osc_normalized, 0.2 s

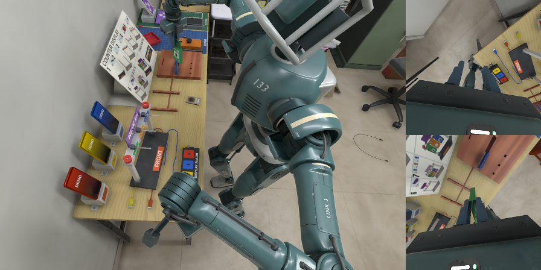R 278 -464 243, 0 0 -100, -89 -46 0, 13. L 392 325 294, -1 2 -100, 37 -93 -2, 42. Base. Camera 409 456 906, -18 -51 -84, -97 24 6

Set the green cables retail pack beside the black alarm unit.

[0.074, 0.328, 0.053, -0.011, -0.002, 0.361, 0.79, 0.000, 0.000, 0.000, 0.000, 0.000, 0.000, 0.24, 0.000, 0.000, 0.000]
